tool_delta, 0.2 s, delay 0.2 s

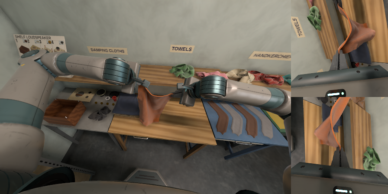R 169 426 403, -24 77 59, 28 -53 80, 3. L -29 353 433, 23 71 67, -23 71 -67, 3. Base. Camera 1612, 0 74 67, 100 0 0

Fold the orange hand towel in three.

R525534474482480483498 L478499501504487489497 B500500500
